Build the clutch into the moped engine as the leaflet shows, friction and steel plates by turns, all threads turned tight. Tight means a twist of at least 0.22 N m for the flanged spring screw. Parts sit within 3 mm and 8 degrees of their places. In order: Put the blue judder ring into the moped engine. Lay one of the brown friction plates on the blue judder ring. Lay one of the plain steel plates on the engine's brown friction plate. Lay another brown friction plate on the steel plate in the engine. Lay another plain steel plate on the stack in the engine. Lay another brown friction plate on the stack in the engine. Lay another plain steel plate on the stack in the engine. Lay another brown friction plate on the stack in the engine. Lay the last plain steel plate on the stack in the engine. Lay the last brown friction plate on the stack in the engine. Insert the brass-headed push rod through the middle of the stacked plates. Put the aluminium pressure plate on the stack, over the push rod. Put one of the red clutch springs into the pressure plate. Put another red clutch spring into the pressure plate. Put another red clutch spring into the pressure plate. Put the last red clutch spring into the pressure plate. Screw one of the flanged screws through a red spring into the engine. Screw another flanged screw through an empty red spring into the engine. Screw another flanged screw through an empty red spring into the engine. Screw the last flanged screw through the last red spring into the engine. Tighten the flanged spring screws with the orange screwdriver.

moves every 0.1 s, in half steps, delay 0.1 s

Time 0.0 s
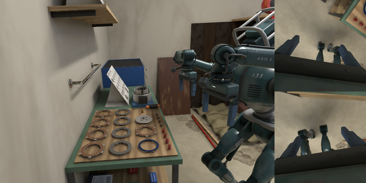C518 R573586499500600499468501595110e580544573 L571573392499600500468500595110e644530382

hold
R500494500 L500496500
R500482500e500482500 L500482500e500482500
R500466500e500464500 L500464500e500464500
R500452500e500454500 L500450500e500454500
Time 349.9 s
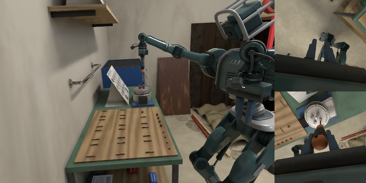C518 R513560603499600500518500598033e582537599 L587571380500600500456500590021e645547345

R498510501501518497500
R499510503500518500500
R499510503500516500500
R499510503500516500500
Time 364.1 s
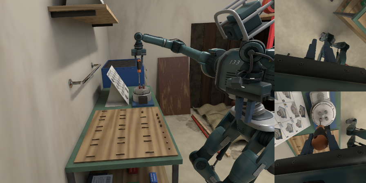C518 R505558595498600501600502509034e578525593 L587571380500600500456500590021e645547345

R489488474501472509500
R496498474502454515500
R501500476503442520500e533510531
R504502476505438520500e539512532
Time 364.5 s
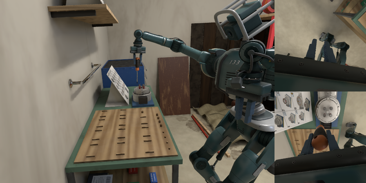C518 R502554589489599501593510535034e580525594 L587571380500600500456500590021e645547345

R504502476508438521500
R504504476511436521500
R504504476511438521500
R504504476515438521500
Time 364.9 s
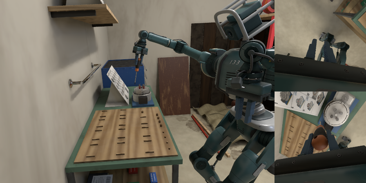C518 R503555585476597499569518570034e586528599 L587571380500600500456500590021e645547345

R504506476518440522500
R504506476520440521500
R504508476521440522500
R504508476524442523500
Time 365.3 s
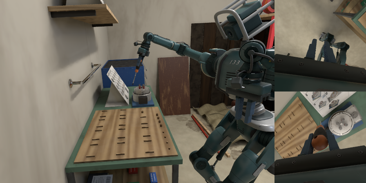C518 R504556579460592497523513596034e593535605 L587571380500600500456500590021e645547345

R504510476525444522500
R503510475530444522500e527514514
R503514475531444523500
R503514475533446522500
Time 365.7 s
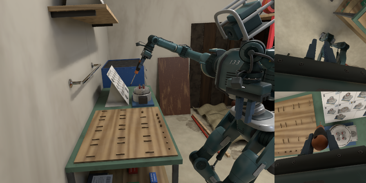C518 R504559574449586495485497599034e597538607 L587571380500600500456500590021e645547345

R505520474534448521500
R504522472537450522500
R505524474538450524500
R506526475541452524500
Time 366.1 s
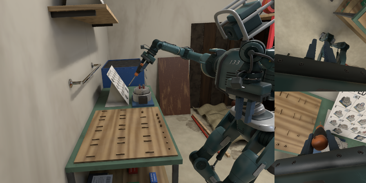C518 R505563569437578494452468582034e601542609 L587571380500600500456500590021e645547345

R509532476542454523500
R510536475544456525500
R513540475545456524500
R515544479547458523500
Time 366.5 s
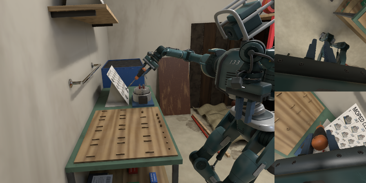C518 R507570563425566493437434541034e608548611 L587571380500600500456500590021e645547345

R516546481547462523500
R520548483550464523500
R523550484551464525500
R523552488552466524500
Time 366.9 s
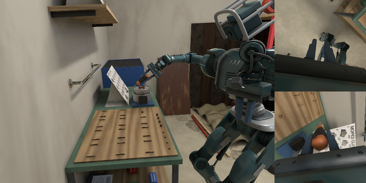C518 R510579559418557493443418502034e612552612 L587571380500600500456500590021e645547345

R523554491554470523500
R524554492555472525500
R524554492555474525500
R522554494557476524500
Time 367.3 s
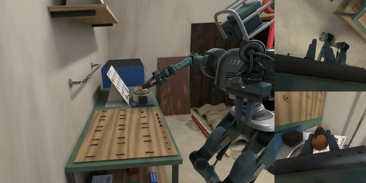C518 R516592557410543494465420451034e617554613 L587571380500600500456500590021e645547345

R520554495560478524500e477492500
R518556496560480524500e463492497
R517556494560482524500
R516554492561484526500
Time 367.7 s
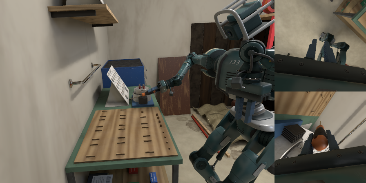C518 R520605555405529495488445417034e610553612 L587571380500600500456500590021e645547345

R515554493561486526500e444526485 Le500498500
R514556496562490525500e445540480
R515558498559492523500
R517554497538494516500
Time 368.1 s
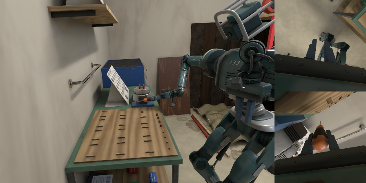C518 R523615554401516495502481402034e601557609 L587571380500600500456500590021e645546345

R516552499516498507500e476536484
R513542502
R507532500
R503518501502500499500
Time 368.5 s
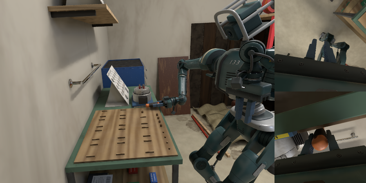C518 R526626554401509495505499400034e595565606 L587571380500600500456500590021e645546345

hold
hold
hold
R499500498498500501521
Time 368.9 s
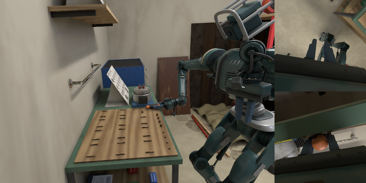C518 R527628554401510495505500400034e594566605 L587571380500600500456500590021e645546345

hold
R500500500
hold
R503498501
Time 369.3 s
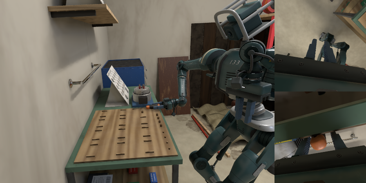C518 R526628554401509495505499400055e593566605 L587571380500600500456500590021e645546345

R520494502
R542490503
R560480503
R570470504
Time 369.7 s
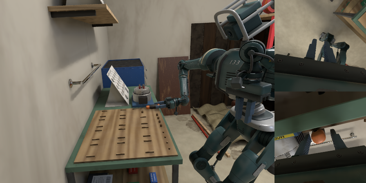C518 R532626554401509495505499400055e596565606 L587571380500600500456500590021e645546345

R570458504
R563450503501500502500
R549450503
R534458502
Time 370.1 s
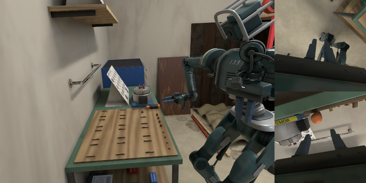C518 R548616555401509495505500400055e608558611 L587571380500600500456500590021e645546345

R517476501
hold
R500500500
hold
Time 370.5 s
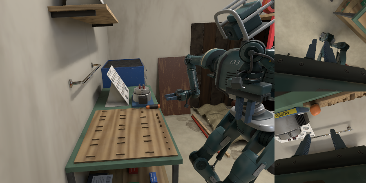C518 R550613555401509495505500400055e610555612 L587571380500600500456500590021e645546345

hold
hold
hold
hold
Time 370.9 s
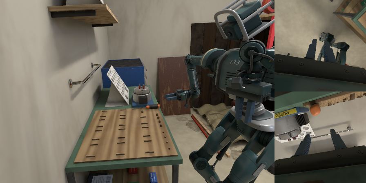C518 R550613555401509495505500400055e610555612 L587571380500600500456500590021e645546345

hold
hold
hold
hold
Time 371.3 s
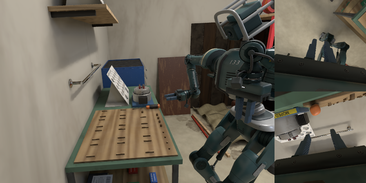C518 R550613555401509495505500400055e610555612 L587571380500600500456500590021e645546345

done
